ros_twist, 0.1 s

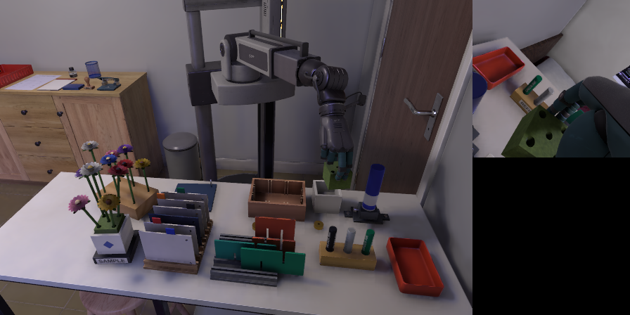R 759 84 179, 1 -1 -100, 98 -20 1, 52, tips 15 13 122, 23 80 123, 6 80 123, -8 29 64, -17 31 56. Base. Camera 1370 -302 653, -83 16 -53, 21 98 -4

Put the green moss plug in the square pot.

twist: {linear: {x: -0.154, y: 0.023, z: -0.079}, angular: {x: 0.04, y: 0.00, z: -0.37}}
gripper: {position: 0.037}
thumb: {thumb_x: 0.000, thumb_y: 0.000, thumb_z: 0.000}
index: {index_x: 0.000, index_y: 0.000, index_z: 0.000}
middle: {middle_x: 0.000, middle_y: 0.000, middle_z: 0.000}
ring: {ring_x: 0.000, ring_y: 0.000, ring_z: 0.000}
little: {little_x: 0.000, little_y: 0.000, little_z: 0.000}
cmd_vel: {linear: {x: 0.000, y: 0.000}, angular: {z: 0.00}}
